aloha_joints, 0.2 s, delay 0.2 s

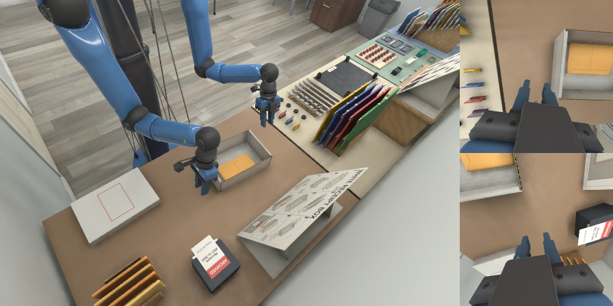R joints -13 15 98 -14 -111 -71, 525 -165 139, 9 -22 -97, 97 -19 13, 30. L joints 12 1 114 10 -100 -30, 485 262 132, 28 -11 -95, -36 -93 0, 28. Torso joints 720. Base. Camera 833 -425 914, -36 46 -81, 72 69 7
[0.206, 0.025, 1.987, 0.172, -1.748, -0.522, 0.30, -0.229, 0.264, 1.716, -0.248, -1.933, -1.232, 0.31, 0.720, 0.000, 0.000, 0.000]

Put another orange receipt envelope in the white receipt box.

[0.205, 0.026, 1.987, 0.171, -1.748, -0.521, 0.30, -0.006, 0.289, 1.702, -0.237, -1.928, -1.476, 0.24, 0.720, 0.000, 0.000, 0.000]
